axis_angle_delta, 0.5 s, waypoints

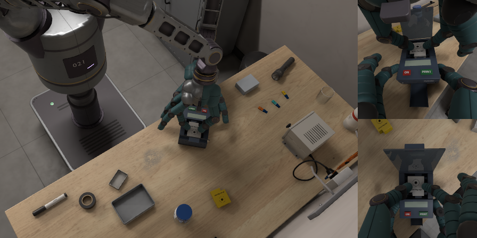R 698 230 79, 25 -25 -93, -71 -70 -1, 29, tips 0 -31 231, 37 134 227, 0 26 234, -37 134 227. L 648 289 45, 64 -55 -54, -70 -71 -11, 113, tips 0 75 232, 37 -124 232, 0 -67 234, -37 -124 232. Camera 1142 -293 1333, -35 34 -87, 59 80 7

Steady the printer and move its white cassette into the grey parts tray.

right position: 0.0 0.0 0.5; rotation: 0.98 0.12 0.17 0.1; gripper: 1.4; thumb: 0.0 2.9 -1.3; index: 0.0 -1.1 0.6; middle: 0.0 -4.4 -2.2; ring: 0.0 -1.1 0.6
left position: -0.1 0.0 -0.5; rotation: 0.44 0.73 -0.52 0.4; gripper: 9.8; thumb: 0.0 -3.9 -0.5; index: 0.0 0.0 0.0; middle: 0.0 5.8 -1.4; ring: 0.0 0.0 0.0
